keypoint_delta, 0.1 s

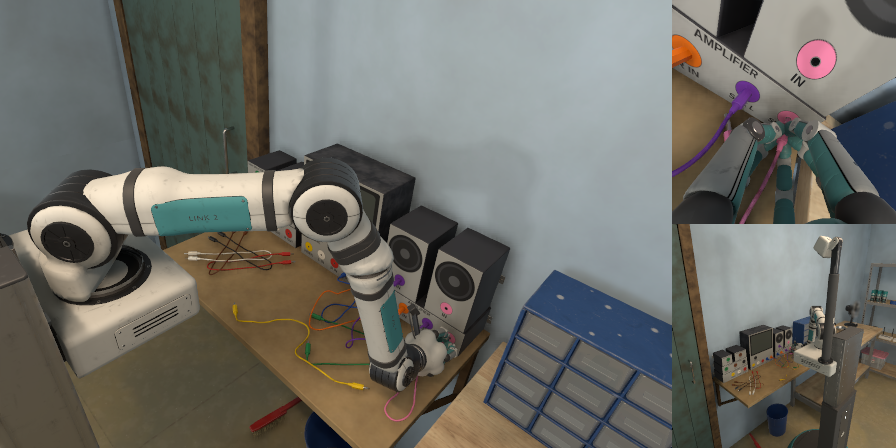R 313 806 722, 62 42 66, 60 27 -75, 7, tips 0 -10 146, 10 -3 147, 6 9 146, -7 11 147, -12 -5 147. Base. Camera 853, 4 55 83, 100 -7 0

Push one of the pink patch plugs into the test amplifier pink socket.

R503501504488495514512506484t500526481i466511470m479471470r522469469l534512470
